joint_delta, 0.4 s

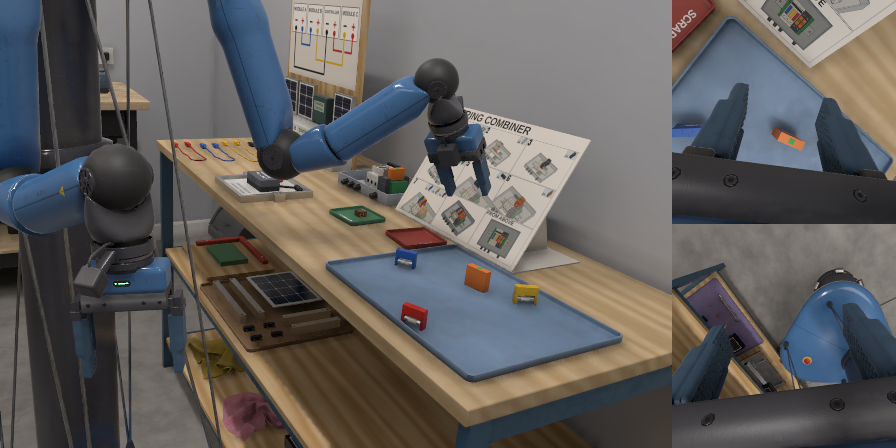R joints 11 -13 127 0 -107 -138, 359 -269 53, 11 -2 -99, -79 -61 -8, 94. L joints 12 14 114 -23 -107 -112, 519 397 173, 22 43 -87, 97 -3 23, 58. Torso joints 761. Base. Camera 888 -737 472, -47 82 -32, 85 52 8

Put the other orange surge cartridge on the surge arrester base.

R500500501500500500500 L399557379447505412500 B500500500
